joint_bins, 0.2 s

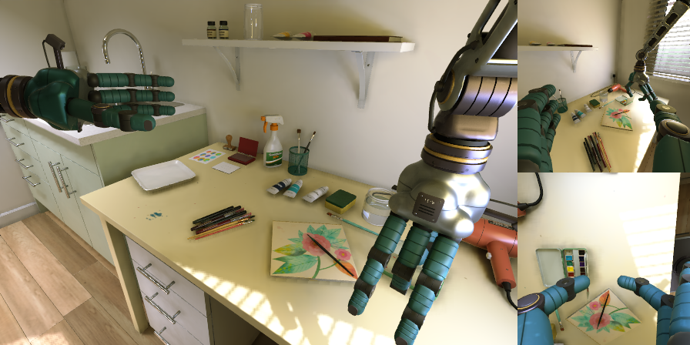R joints 15 56 2 93 138 -33 30, 694 -306 88, -1 0 -100, -99 15 1, 57, tips 0 -44 217, 37 163 208, 0 41 220, -37 164 206. L joints 54 42 3 131 81 70 -97, 550 244 357, 68 -72 -9, -73 -69 -1, 202, tips 0 120 232, 37 -117 234, 0 -117 234, -37 -117 234. Torso joints 209. Camera 211 -279 492, 73 52 -45, 58 -81 1

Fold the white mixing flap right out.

127 127 125 136 125 134 132 72 128 128 128 128 128 128 128 128 128 128 128 128 128 128 128 128 128 128 128 255 128 128 128 128 128 128 128 128 128 128 128 128 128
